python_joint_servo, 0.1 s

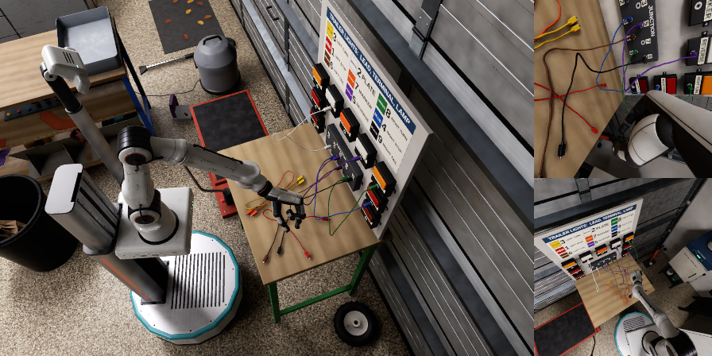R joints -8 7 128 -95 29 43, 609 -58 164, 13 -65 -75, 95 30 -10, 8, tips 21 45 177, 22 88 178, 9 62 106, -14 57 94, -31 55 85. Torso joints 578. Base. Camera 557 -707 1564, -2 53 -85, 100 -5 -5
arm.servo_j([-0.132, 0.128, 2.237, -1.652, 0.504, 0.754])
arm.gripper.move(0.008)
arm.move_thumb(0.021, 0.045, 0.177)
arm.move_index(0.022, 0.088, 0.178)
arm.move_middle(0.009, 0.062, 0.106)
arm.move_ring(-0.014, 0.057, 0.094)
arm.move_little(-0.031, 0.055, 0.085)
torso.move(0.578)
base.move(0.000, 0.000, 0.000)

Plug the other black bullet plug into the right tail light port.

arm.servo_j([-0.202, 0.196, 2.219, -1.691, 0.723, 0.825])
arm.move_thumb(0.021, 0.044, 0.176)
arm.move_little(-0.030, 0.055, 0.085)
